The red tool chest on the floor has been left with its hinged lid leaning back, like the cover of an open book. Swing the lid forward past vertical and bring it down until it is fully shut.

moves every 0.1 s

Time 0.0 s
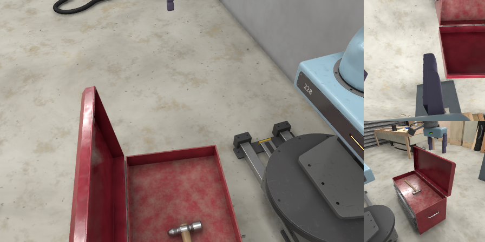C546 R489609452499600500532500405072e547505432

hold
R496502496501496500500
R489505489502490501500
R481509480504483502500
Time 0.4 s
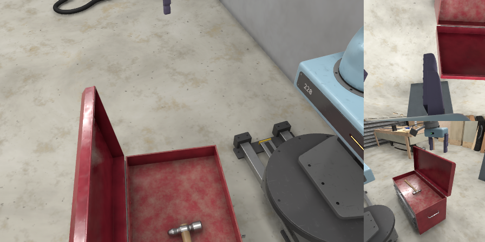C546 R485611449498600502541502409072e546505431

R476511475505478503500
R471514471505474503500
R471515471505473504500
R472516471505474505500
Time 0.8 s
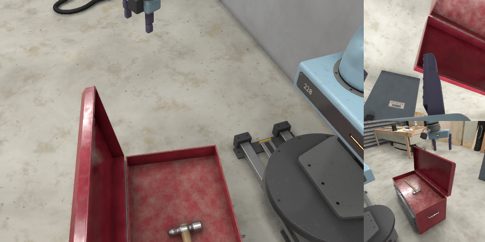C546 R475616438492599507569510428072e538510426

R472515472504474506500
R472517472503474506500
R473518474503474506500
R473519474503474506500
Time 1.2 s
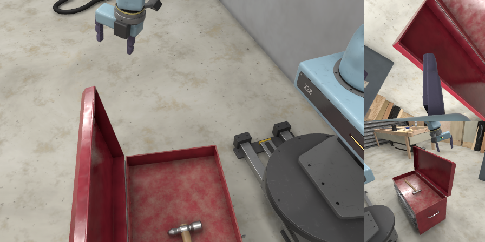C546 R461624425480598507591522466072e531516423

R473521475502473507500
R473524477501474507500
R474527479500475507500
R478527483500479505500
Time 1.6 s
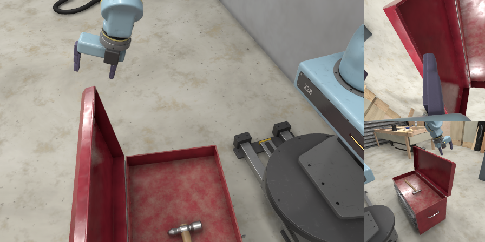C546 R450635415469595499595531503072e523527424

R485525490500486504500
R491517496499492502500
R496507499499497501500
hold
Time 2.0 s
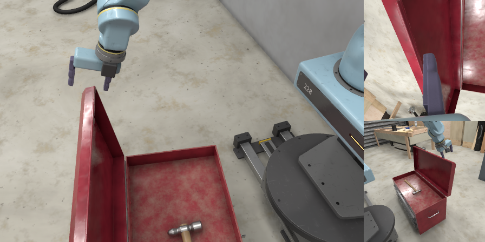C546 R446641413467594495593534513072e519534427

hold
R500501500
R497508499
R493516497
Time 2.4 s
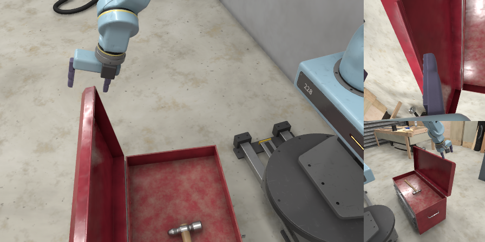C546 R446642413466594495593534513072e518535427

R490523496
R489527496500500500472
R489529498
R491527499
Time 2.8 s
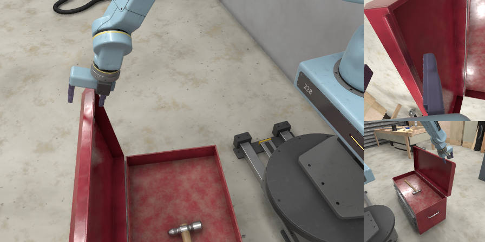C546 R441655411467594495593533513058e513546425

R496522499
R503516500
R515509502
R528506504
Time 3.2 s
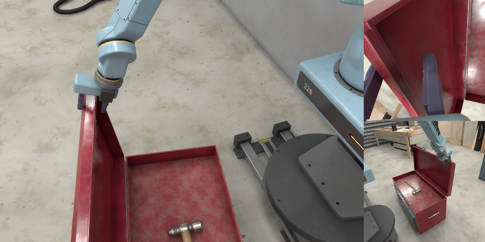C546 R443659412464593495592536513048e511549424

R541505506
R549508506
R552509507
R553509507500500499500
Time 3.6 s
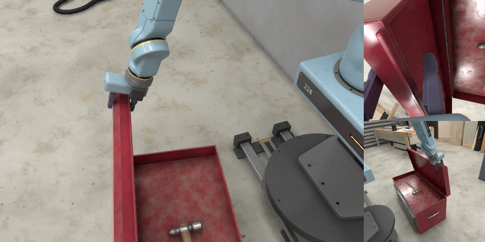C546 R462661414465593495593536512044e514540419

R553514506500500502500
R550517506499500504528
R546520506499500505500
R545524507499501506500e489523491
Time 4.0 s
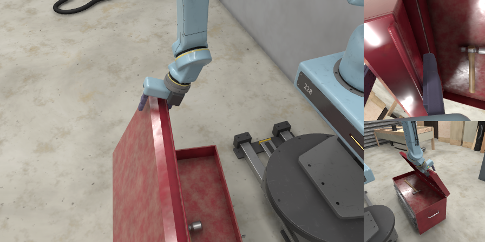C546 R484669417458591494590542512064e512541408

R541527505499500506500e487531500
R539529505499500505500e487537506
R538532505499500506500e486543512
R536534504499500506500e488551517
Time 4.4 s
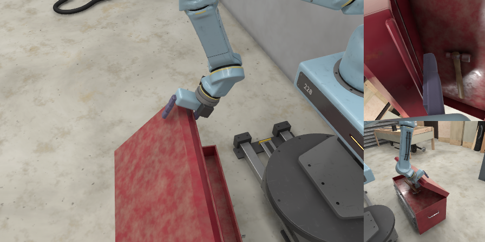C546 R501682419450586493586550511072e506557410

R534536504499500506500e491556522
R531537503499500507500
R528539503499500508500
R525541503498500509500
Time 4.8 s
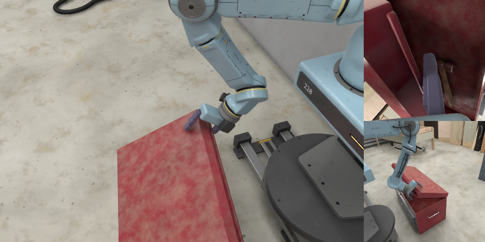C546 R514699421441581492580559511072e504583421

R520541502498500509500
R516539502499500509500
R511536501499500508500
R508531501499500507500
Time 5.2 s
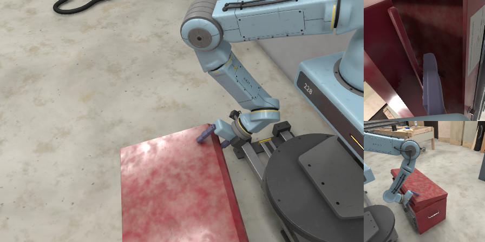C546 R521716422432572491572569510072e510609432

R504524500499500505500
R502516500499500503500
R500507500
hold
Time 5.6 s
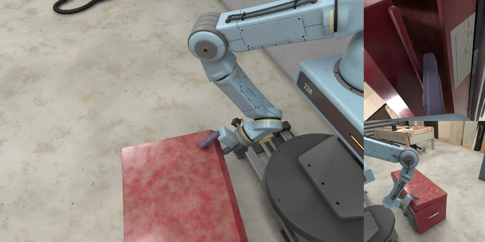C546 R522723422428569491568572509072e514619434

hold
hold
R501502500
R504506501
R506508501500500499500
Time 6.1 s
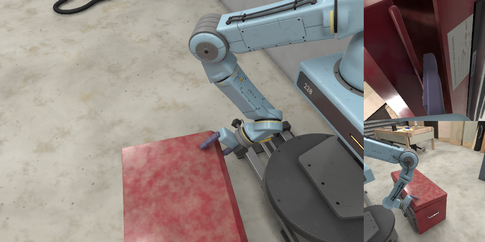C546 R523724422428569491568573509072e515621435

R507508501
R506508501
R505507502
R504506501
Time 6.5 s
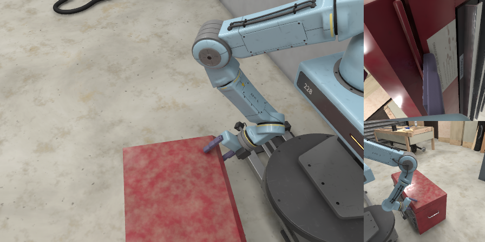C546 R525728423429569491569572509072e517625435

R503504501
R501501501500500500500
R501500501
hold
hold
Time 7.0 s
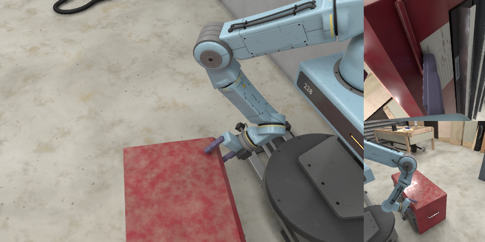C546 R526730423429570491569572509072e518627435

R505494500500500499500
R509487501501500497500
R510478502501500493500
R509470501501500490500
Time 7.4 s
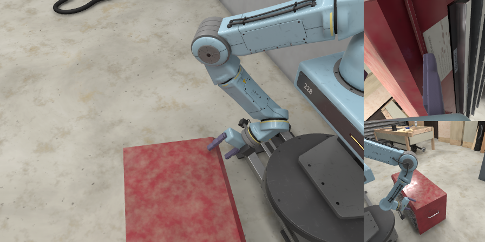C546 R529724423433573491573568510072e516622435

R505465500502500488500
R500463500502500486500
R495461499502500485500e480442472
R492461498502500486500
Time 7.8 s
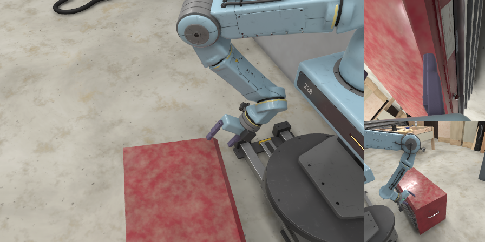C546 R530708423448585493584552511072e507600426

R492467499502500488500
R493476499502500491500
R496487500
hold
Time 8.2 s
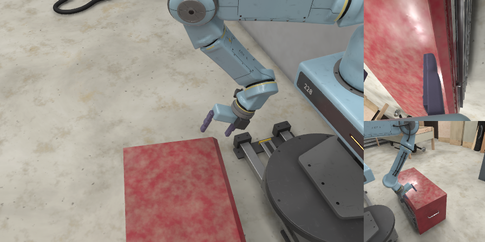C546 R527697423460591496591541512072e503583417

R499500500
hold
hold
hold
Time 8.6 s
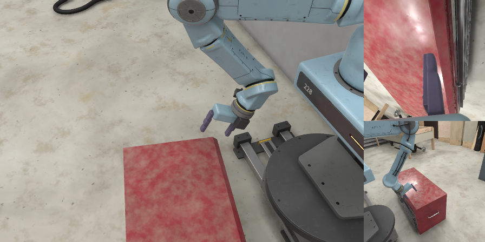C546 R527697423460591496591541512072e503583417

hold
hold
hold
hold
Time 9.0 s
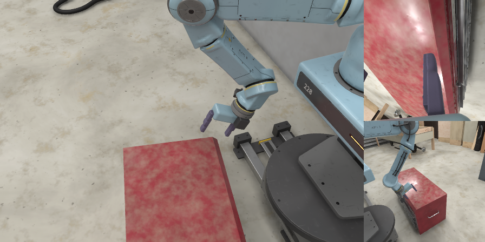C546 R527697423459591496591541512072e503583417

hold
hold
hold
hold
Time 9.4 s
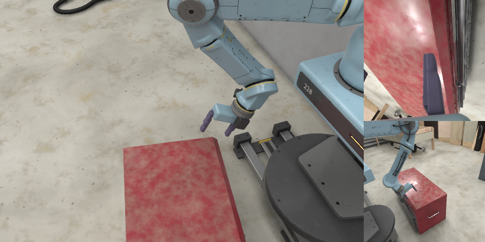C546 R527697423459591496591541512072e503583417

done
